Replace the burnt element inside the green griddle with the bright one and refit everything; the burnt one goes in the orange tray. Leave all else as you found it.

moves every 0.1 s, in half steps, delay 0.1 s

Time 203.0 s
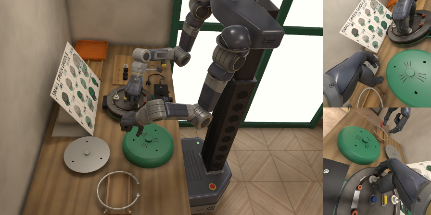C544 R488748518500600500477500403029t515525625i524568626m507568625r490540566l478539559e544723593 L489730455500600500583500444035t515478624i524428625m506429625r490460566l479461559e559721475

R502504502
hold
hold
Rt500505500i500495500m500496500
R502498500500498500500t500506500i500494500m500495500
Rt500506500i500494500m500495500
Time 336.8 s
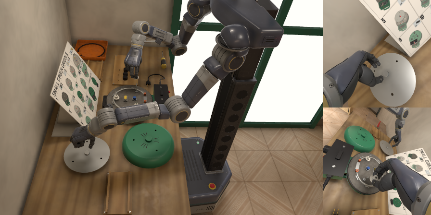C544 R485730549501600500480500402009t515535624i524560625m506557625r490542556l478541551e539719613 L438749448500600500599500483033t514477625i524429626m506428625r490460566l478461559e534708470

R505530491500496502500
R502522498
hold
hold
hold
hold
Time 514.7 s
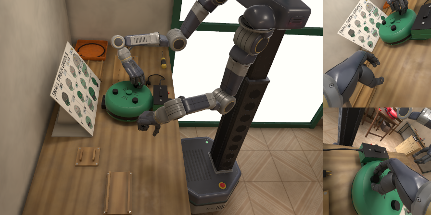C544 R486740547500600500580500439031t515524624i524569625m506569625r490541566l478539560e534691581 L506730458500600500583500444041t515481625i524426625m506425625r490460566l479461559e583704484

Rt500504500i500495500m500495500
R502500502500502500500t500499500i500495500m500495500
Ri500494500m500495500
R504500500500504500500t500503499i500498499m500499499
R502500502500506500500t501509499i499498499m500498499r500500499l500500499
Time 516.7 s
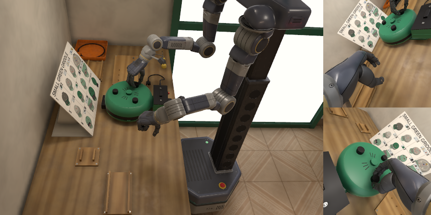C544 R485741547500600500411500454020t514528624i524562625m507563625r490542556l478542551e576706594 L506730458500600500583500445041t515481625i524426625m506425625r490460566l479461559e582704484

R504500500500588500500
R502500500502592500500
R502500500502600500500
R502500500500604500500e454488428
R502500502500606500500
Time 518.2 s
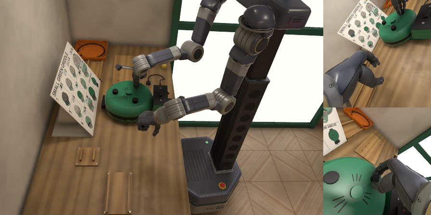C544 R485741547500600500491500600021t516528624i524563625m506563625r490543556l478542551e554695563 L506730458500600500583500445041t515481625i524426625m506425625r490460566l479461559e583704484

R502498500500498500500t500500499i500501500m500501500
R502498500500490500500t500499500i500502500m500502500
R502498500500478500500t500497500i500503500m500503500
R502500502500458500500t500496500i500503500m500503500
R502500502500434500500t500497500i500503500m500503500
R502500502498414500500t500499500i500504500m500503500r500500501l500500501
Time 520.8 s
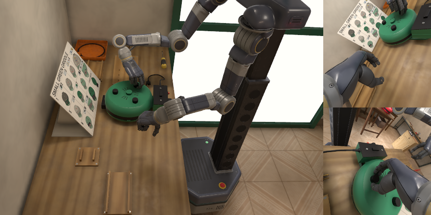C544 R485740547500600500578500438032t515523624i524570626m506570626r490540566l479539559e534692581 L506730458500600500583500445041t515481625i524426625m506425625r490460566l479461559e583704484

hold
hold
Rt500503501i500496500m500496500
R502500500500502500500t500504501i500494500m500494500
Rt500505500i500494500
R502500500500502500500i500494500m500494500
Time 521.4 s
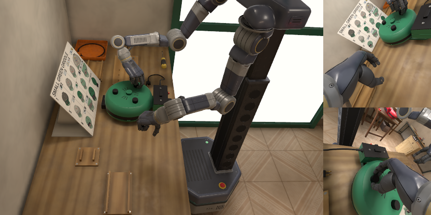C544 R485740547500600500579500439025t515526625i524565626m506565626r490540566l479539559e534691581 L506730458500600500583500444041t515481625i524426625m506425625r490460566l479461559e583704484

R502500502500504500500t500501500i500494500m500494500
R502498502500504502500t500503499i499498499m500499499
R502498502500506502500t500508498i499497498m500498498r500500499
R502500502500510500500t501513497i499495498m500496497r500500497l500500497
R502498502500522500500t501514496i499494498m500494497
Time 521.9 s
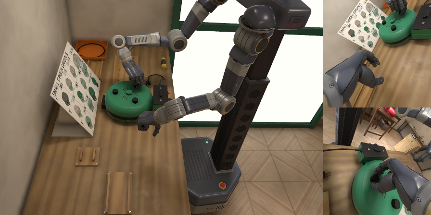C544 R485741547500600500576500435022t515527625i524563625m506563625r490540566l479539559e535692581 L506730458500600500583500445041t515481625i524426625m506425625r490460566l479461559e583704484

R502498500500538500500t502513497m500494498r500500497
R502498500500558500500i498493498r500500497l501501498
R502498500500576500500t502510498i499495499m500494498l501501498
R502498500500590500500t502508498m500495498r500500497l501501498
R502498500500600502500r500500497l500500498
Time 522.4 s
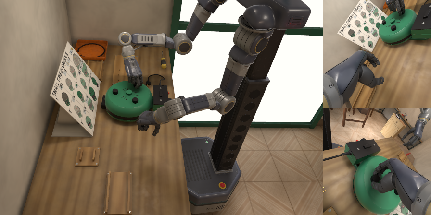C544 R485741547500600501541500409021t515528624i524563625m507564625r490540561l479540555e545698583 L506730458500600500583500444041t515481625i524426625m506425625r490460566l479461559e582704484

R502500500500604502500t502509498i499496499l500500498
R502500502500604500500t502510498r500501498l500500498
R502498502500600500500t502511497i499495498m499495498r500501498l500501498
R502498502500596500500t503513497i499494498m499494498
R502500500500592502500t503512497r500501499
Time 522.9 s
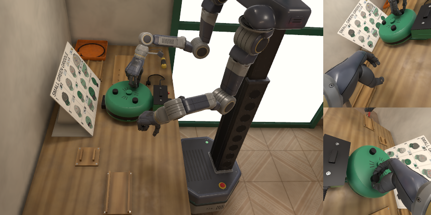C544 R485741547501600501440501420020t515528624i524563625m506564625r490541557l479541552e572705591 L506730458500600500583500445041t515481625i524426625m506425625r490460566l479461559e582704484

R502498500500588502500
R502498500498586500500r499501499
R502500500498586500500
R502498500500588500500
R502500500500594500500r500502499
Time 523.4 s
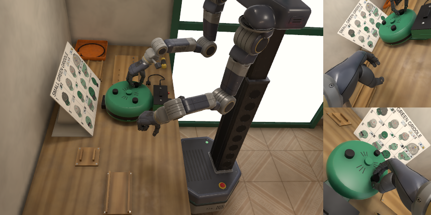C544 R485741547500600500400500491020t515528624i524563625m506564625r490542556l478541551e575706592 L506730458500600500583500444041t515481625i524426625m506425625r490460566l479461559e582704484

R502500500500602500500
R502498500500606498500e450486424
R502498502500606498500
R502500500502606498500
R502498500502604498500
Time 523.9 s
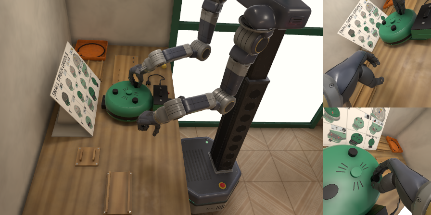C544 R485741547500600499436500577020t515528624i524562625m506563625r490543556l478541551e562701573 L506730458500600500583500444041t515481625i524426625m506425625r490460566l479461559e582704484

R504498500500586498500
R504498502498564498500
R504498502500536498500
R504498500500512500500t502508498i499495499m500495498
hold
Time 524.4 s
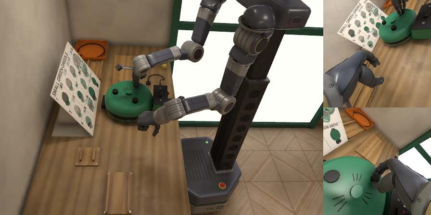C544 R485741547500600501491499600020t515528624i524563625m506564626r490543556l478541551e553695563 L505730458500600500583500444041t515481625i524426625m506425625r490460566l479461559e583704484

hold
R502498502500498498500t500504499i499497499m500497499
R502498500500494498500t500501500i500499500m500499500
R502498500500486500500t500499500i500501500m500501500
R502498502498474502500t500498500i500503500m500503500
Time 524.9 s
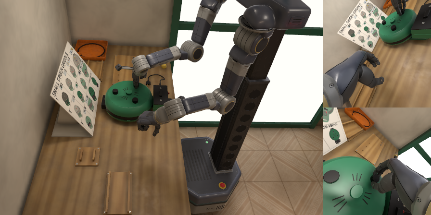C544 R485741547501600500488500599022t516527625i525564626m506564626r490543556l478541551e554695564 L506730458500600500583500445041t515481625i524426625m506425625r490460566l479461559e583704484

R502500502498450500500t500496500i500503500m500504500
R502500502500424500500t499496500i500506500m500505500r500499502l500499502
R502500502500408500500t499498500i500504500r500498504l500499503
R502500502500398500500i499502499r500496505
R502500504500394500500r500499505l501499505
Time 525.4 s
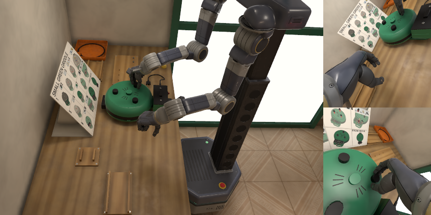C544 R485741547501600500437500578032t515523625i525570626m506570626r490542558l478541553e563702575 L506730458500600500583500445041t515481625i524426625m506425625r490460566l479461559e582704484

R502498504500394500500t500501500r500500504
R502498502498398502500r500501503l500499504
R502500502498404502500m500499499r500500502l500500502
R500500502500410500500r500500502
R500500502500414500500l501500501
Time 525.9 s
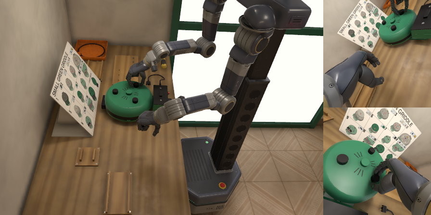C544 R486741547501600500402501482031t515524625i524570625m506570625r490541564l478539559e576706594 L506730458500600500583500444041t515481625i524426625m506425625r490460566l479461559e582704484

R500500502500418500500
R500500502500416500500
R500498502498414500500
R502498502498408500500
R502498500500398500500e422486461
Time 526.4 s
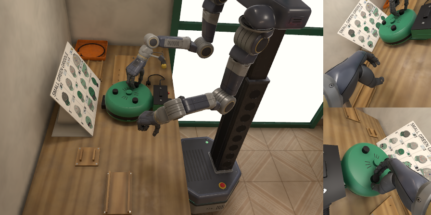C544 R485741547501600501438501421031t515524625i524570625m506569625r490541565l479539559e571705590 L506730458500600500583500445041t515481625i524426625m506425625r490460566l479461559e582704484

R500498498500392502500
R502498498498392500500
R502500502500392500500
R502498502500392500500
R502498500500408500500
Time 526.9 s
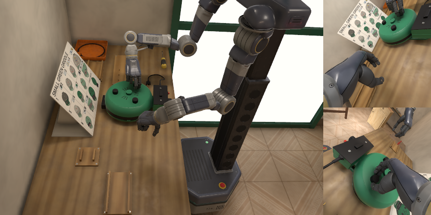C544 R485741547500600500534500406031t515524625i524570625m506569625r490541565l479539559e546699583 L506730458500600500583500445041t515481625i524426625m506425625r490460566l479461559e582704484

R502498502500430500500
R504498502500456500500
hold
hold
Rt500501500
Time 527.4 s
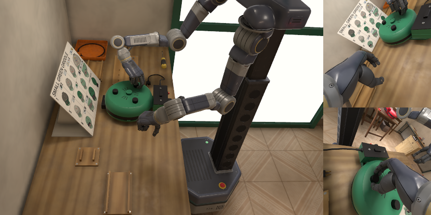C544 R485741547500600500579500439031t515524625i524570625m506569625r490541565l479539559e534691581 L506730458500600500583500445041t515481625i524426625m506425625r490460566l479461559e583704484

Rt500505500i500496500m500496500
hold
R502500500t500505500i500496500m500496500
R502500500500502500500t500500499i500496500m500496500
Ri500496500m500496500
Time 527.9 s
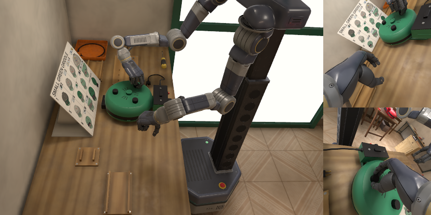C544 R485741547500600500579500438024t516527625i524566625m506565625r490541565l479539559e534691581 L506730458500600500583500444041t515481625i524426625m506425625r490460566l479461559e583704484

R502500500500504502500i500501500m500496500
R502498500500506502500t500505500i500500499m500500499
R502498502500510500500t500510498i499498499m500499499r500500498l500500498
R502500502500524500500t500511498i499496499m500498499r500500497
R502500500500538500500t501508498l500500497
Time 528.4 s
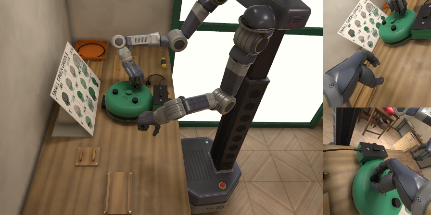C544 R485741547500600500574500433022t515527624i523565625m506564625r490541564l479539558e535692581 L506730458500600500583500445041t515481625i524426625m506425625r490460566l479461559e583704484

R502498500500558500500r500500497
R502498500500580500500t502508498m500496498r500500497l501501498
R502500500500596500500l501501498
R502500500500606502500t502509498r500500497l501501498
R504500502500610502500t502511498i500496499l500500498
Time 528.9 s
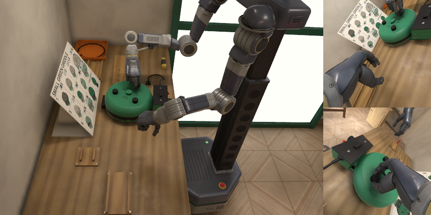C544 R485741547500600501500501400022t515527624i523564625m507563624r490541560l479540554e555702584 L506730458500600500583500444041t515481625i524426625m506425625r490460566l479461559e582704484

R504498502500608500500t502512497m499496499r500501497l500500498
R502498500500602500500l500500498
R502500500500594500500t502510498i499495499m500494498l500501498
R502500500500588502500r499501499
R502500500500586502500
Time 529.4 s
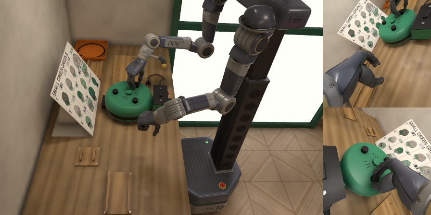C544 R485741547501600501424501435021t515529624i524565625m506564625r490542557l479541552e573705591 L506730458500600500583500445041t515481625i524426625m506425625r490460566l479461559e582704484

R504500500500586500500
R502500500500586500500
R502500500500588500500
R502500500500584500500
R502500500500572500500
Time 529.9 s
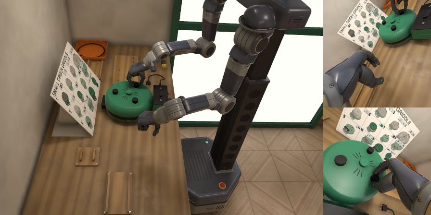C544 R485741547500600500402500519021t514528624i524564625m507564625r490542557l478541551e573705590 L506730458500600500583500444041t515481625i524426625m506425625r490460566l479461559e582704484

R502498500500562500500t505511497m499494498r500501499l500501499
R502498500500558500500t506509498i499496499e475492453
R502498502500558500500t507511498
R504498502500558500500
R504498502500554500500i499495498
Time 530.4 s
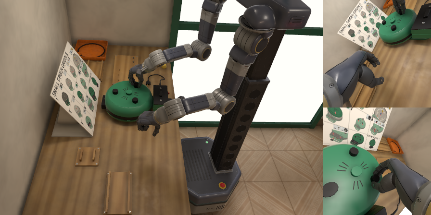C544 R486741547500600500427500569020t514529624i524564625m506563625r490543556l478542550e566703579 L506730458500600500583500445041t515481625i524426625m506425625r490460566l479461559e582704484

R502498500500552498500t505510497m500495498
R500498500500550500500
R500498500500548500500
R500498500498546500500t509510498
R500498500498542500500
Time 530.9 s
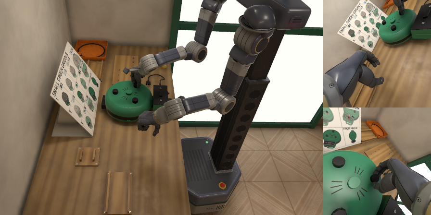C544 R486741547500600500462500593020t511530624i524564625m506564625r490543556l478542550e559699570 L506730458500600500583500444041t515481625i524426625m506425625r490460566l479461559e582704484

R502498500500538500500
R502498502500534500500
R502498502500524500500
R504498502500512500500
hold
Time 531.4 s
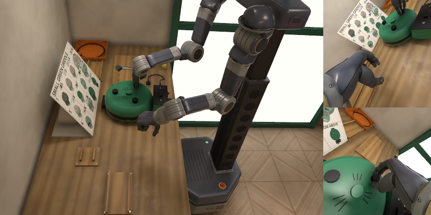C544 R485741547500600500491500600020t515529624i525564625m506565625r490543556l478542550e554695562 L505730458500600500583500445041t515481625i524426625m506425625r490460566l479461559e583704484

hold
R504498502498498500500t503505499i499497500m500496499
R504498502498494500500t500501500i500499500m500499500
R504498502500486500500t500499500i500501500m500501500
R504498502500474500500t500498500i500503500m500503500
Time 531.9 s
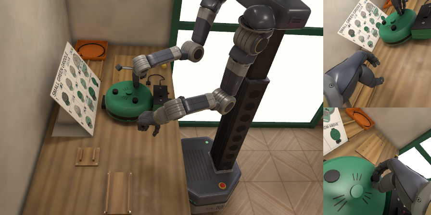C544 R485741547500600500488500599022t515528625i525564625m506565625r490543556l478542550e554695563 L506730458500600500583500445041t515481625i524426625m506425625r490460566l479461559e583704484

R504500502500450500500t501497500i500504500m500504500
R502500502500426500500t500497500
R502500502500410500500t500497500r500499502l500499501
R502498504498404500500i499501500r500497503l501498505
R502498504500418500500i499501500r500498506l500498504
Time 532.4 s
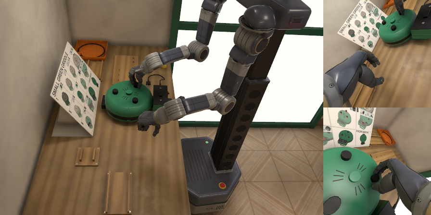C544 R486741547501600500431500573030t515524625i525568625m506569626r490542557l478541551e563702575 L506730458500600500583500444041t515481625i524426625m506425625r490460566l479461559e582704484

R500498502500440502500r500499504l501498505
R500500500500468502500l501499504
Rr500500502l501500504
Rr500500502l500500502
R502498502r500500502l500500502
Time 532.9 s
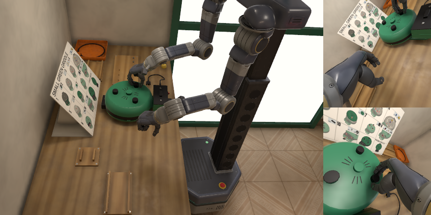C544 R485741547500600500409500542031t515524625i524569625m506569626r490540563l479539559e570705586 L506730458500600500583500445041t515481625i524426625m506425625r490460566l479461559e582704484

Rt500505500i500497501m500495500r500500503
Rt500506500i500496501
Rt500506500i500495500m500494500
R502500502500502500500t500501500i500493500m500494500
Rt500502499i500497499m500499499
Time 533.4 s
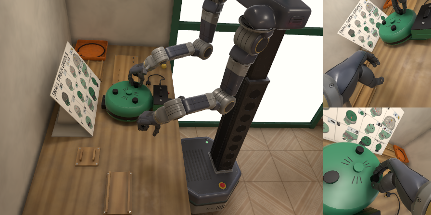C544 R485741547500600500410500543023t515527625i524565626m506564626r490540566l479539560e570705586 L506730458500600500583500445041t515481625i524426625m506425625r490460566l479461559e582704484

R502500500500504498500t500507498i499497499m500497498l500500499
Rt501512497i499496498m500496498r500500497l501500497
R502498500500506500500t501514497i499494499m500494498
R502498502500510502500i499494498r500500497l501501497
R502498502500522502500t502512497r500500497l501500497
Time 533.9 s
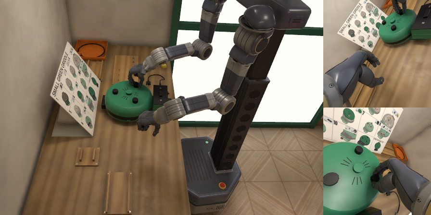C544 R486741547500600501412500547021t514529624i524564626m506565625r490540563l479539557e569705585 L506730458500600500583500444041t515481625i524426625m506425625r490460566l479461559e582704484

R502498502500536500500l500500498
R502498502498550500500r500500497l500500498
R502498502500556500500
R504498502500552500500t506512497m499493497r500501497l500501498
R504498502500546500500
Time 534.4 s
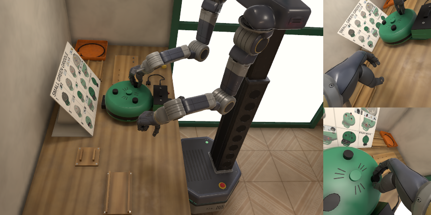C544 R485741547500600500437500578020t511529624i525564625m506564625r490540559l479540554e564702577 L506730458500600500583500445041t515481625i524426625m506425625r490460566l479461559e582704484

R502498502500544500500
R500496500500544500500t508511497i498494498m500495498r500501498l500501498
R500496500500542500500
R500498500498540500500t510511497i498493498r500501499
R500498500498536500500
